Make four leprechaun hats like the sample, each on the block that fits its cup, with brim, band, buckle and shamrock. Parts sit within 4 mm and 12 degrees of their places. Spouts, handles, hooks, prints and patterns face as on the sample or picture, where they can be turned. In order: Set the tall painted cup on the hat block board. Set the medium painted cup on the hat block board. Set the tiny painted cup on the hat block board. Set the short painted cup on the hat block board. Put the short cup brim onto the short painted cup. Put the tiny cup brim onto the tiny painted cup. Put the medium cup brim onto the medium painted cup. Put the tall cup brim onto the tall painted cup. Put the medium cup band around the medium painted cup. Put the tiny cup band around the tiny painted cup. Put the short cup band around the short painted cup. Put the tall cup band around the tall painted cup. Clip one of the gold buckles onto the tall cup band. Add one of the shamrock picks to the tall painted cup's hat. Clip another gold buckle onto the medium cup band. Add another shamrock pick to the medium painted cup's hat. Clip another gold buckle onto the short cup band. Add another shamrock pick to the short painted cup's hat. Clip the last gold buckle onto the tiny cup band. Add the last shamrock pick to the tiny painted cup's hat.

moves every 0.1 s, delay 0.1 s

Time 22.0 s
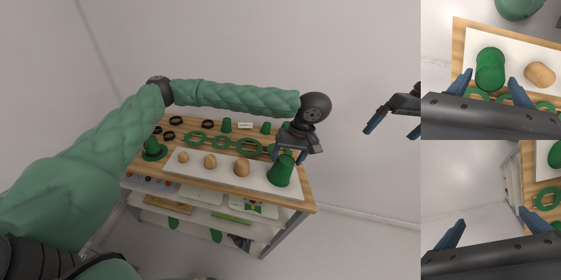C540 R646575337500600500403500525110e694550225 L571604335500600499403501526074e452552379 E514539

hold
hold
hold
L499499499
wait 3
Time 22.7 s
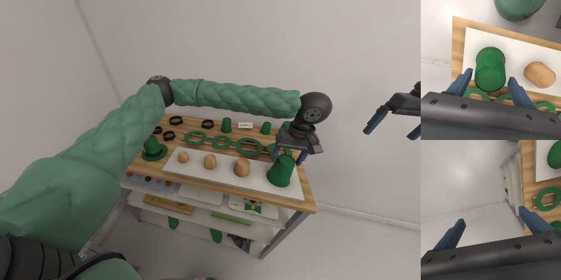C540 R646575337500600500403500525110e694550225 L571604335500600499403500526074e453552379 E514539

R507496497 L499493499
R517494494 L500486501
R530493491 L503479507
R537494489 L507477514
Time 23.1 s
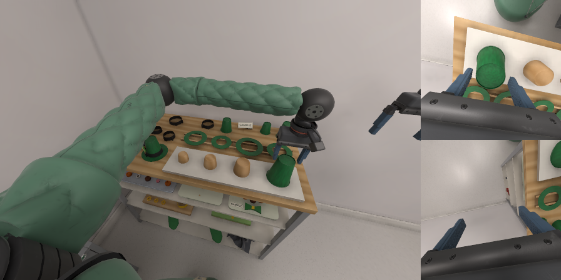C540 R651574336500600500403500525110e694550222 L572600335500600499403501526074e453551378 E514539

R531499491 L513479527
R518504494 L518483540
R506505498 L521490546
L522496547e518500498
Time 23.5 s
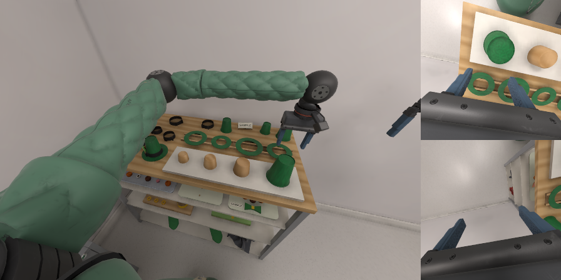C540 R662575333500600500403500525110e694552216 L578593349500600499403500526074e454548379 E514539

L523500547e520502498
R498497499501500500500 L523501548e524502497
L523503546
L523505547
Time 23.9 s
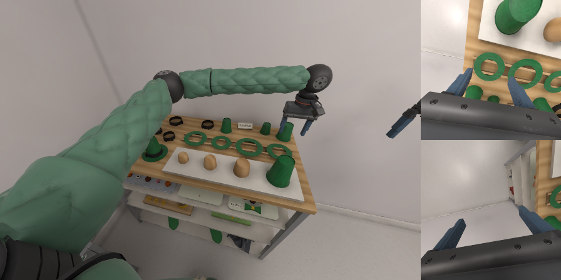C540 R662575333500600500403500525110e694551215 L588593368500600499403500526074e461547377 E514539

L523505548
L523506547501500500500e533504493
Re500499504 L523507547
L523507546
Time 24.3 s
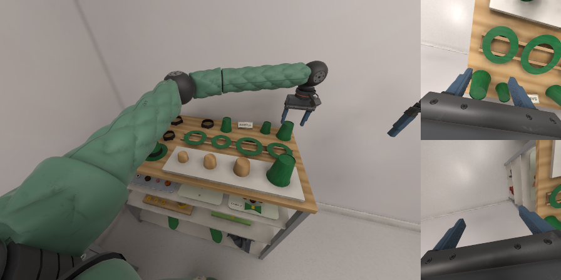C540 R662574333500600500403500525110e694551215 L598595388500600499403500526074e470547376 E514539

L521509543
L518514537
L513513526
L507511514
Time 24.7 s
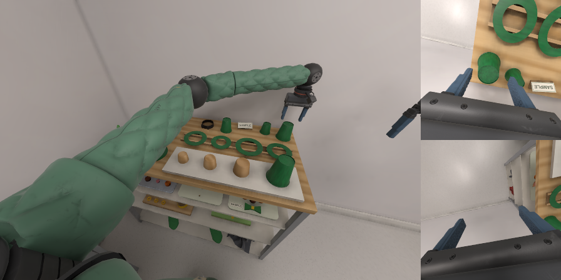C540 R662575333500600500403500525110e694552214 L606601404500600499403500526074e483551372 E514539

L501506505
hold
hold
hold
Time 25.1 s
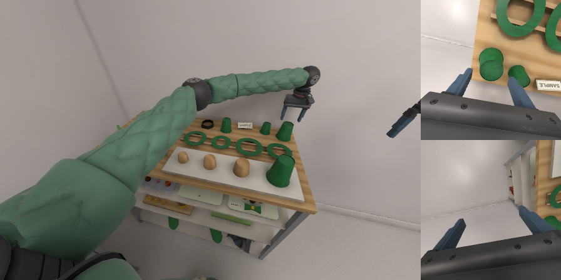C540 R662575333500600500403500525110e694552214 L608604408500600499403500526074e486553371 E514539

hold
hold
L499499499
R498498500
hold
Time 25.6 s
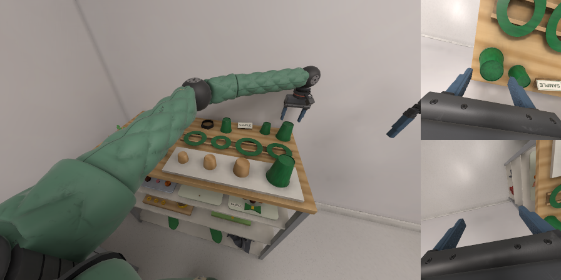C540 R662575333500600500403500525110e694552214 L608604408500600499403500526074e486553371 E514539

hold
hold
L498504498501500500500
L497510496
R498498499 L497515497
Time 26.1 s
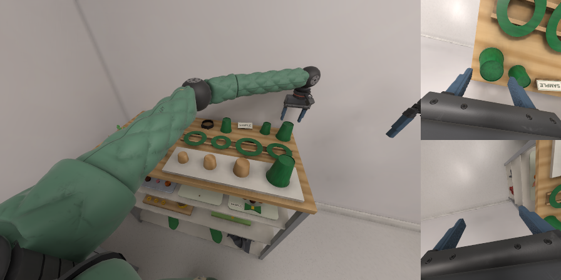C540 R662575333500600500403500525110e694552215 L608605408500600500403500526074e485553371 E514539

L498516498
L498514499
L498508499
L499502499
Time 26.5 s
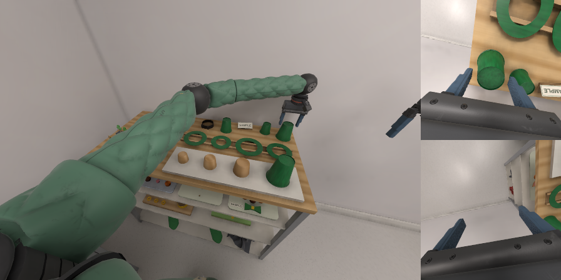C540 R662575333500600500403500525110e694552215 L608611407500600500403500526074e485557372 E514539

hold
L499498499500500500479
hold
hold
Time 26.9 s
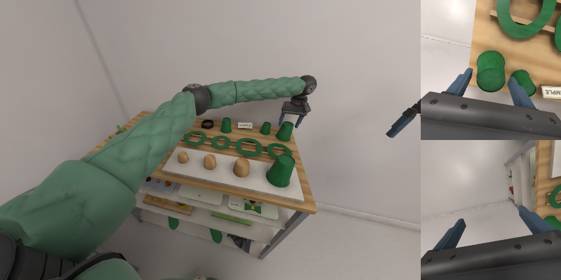C540 R662575333500600500403500525110e694552215 L608613407500600500403500526074e485558372 E514539

hold
hold
hold
hold
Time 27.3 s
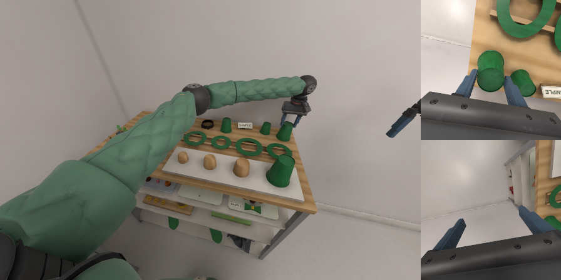C540 R662575333500600500403500525110e694552215 L608613407500600500403500526054e485558372 E514539

hold
L498492498
L496485497
Re500501504 L489476491e496490501
L480471484e486487504
